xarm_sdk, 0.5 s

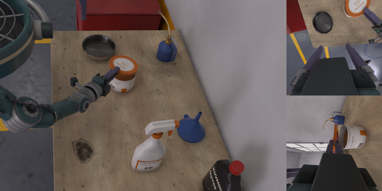R 494 2 136, 66 73 -17, -11 -12 -99, 8. L 381 170 295, 0 0 -100, 0 -100 0, 80. Camera 307 -770 991, 24 59 -77, 97 -20 16
right.set_servo_cartesian([494.2, 1.6, 136.3, -99.6, 0.1, -42.3])
right.set_gripper_position(90)
left.set_servo_cartesian([381.0, 169.7, 295.4, -180.0, 0.0, 0.1])
left.set_gripper_position(850)

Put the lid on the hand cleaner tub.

right.set_servo_cartesian([497.9, 4.0, 136.3, -99.8, 0.1, -41.7])
right.set_gripper_position(0)
left.set_servo_cartesian([380.9, 169.6, 295.3, -180.0, 0.1, 0.1])
